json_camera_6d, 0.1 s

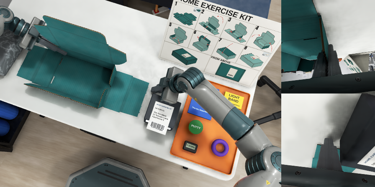R 59 -15 1045, -40 11 91, -26 94 -22, 0. L -330 -183 1077, 77 41 48, 33 -91 25, 3. Base. Camera 1767, 0 -27 -96
{"right": {"position": [0.059, -0.015, 1.045], "rotation": [0.879, 0.322, 0.351, -0.256, 0.941, -0.223], "gripper": 0.000}, "left": {"position": [-0.330, -0.183, 1.077], "rotation": [-0.542, 0.036, 0.840, 0.329, -0.910, 0.252], "gripper": 0.003}, "base": [0.000, 0.000, 0.000]}

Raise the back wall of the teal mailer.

{"right": {"position": [0.055, -0.016, 1.046], "rotation": [0.879, 0.322, 0.351, -0.256, 0.941, -0.223], "gripper": 0.000}, "left": {"position": [-0.332, -0.186, 1.071], "rotation": [-0.490, 0.054, 0.870, 0.329, -0.913, 0.242], "gripper": 0.000}, "base": [0.000, 0.000, 0.000]}
